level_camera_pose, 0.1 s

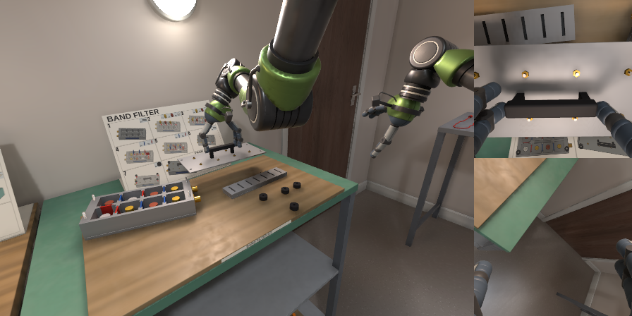R 404 218 673, -20 74 65, 20 -62 76, 126, tips 0 -75 146, 12 74 147, -12 74 147. L -68 255 732, 0 100 0, -92 0 -40, 93, tips 0 52 145, 12 -62 147, -12 -55 148. Base. Camera 404, -2 38 92, 100 6 0
R601555418480574565520438576126t500500500i500500500m500500500 L483564433500600500408500460093t500500500i500500500m500500500 B500500500

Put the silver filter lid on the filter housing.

L471563419499600500406500465079t500486500m500522500
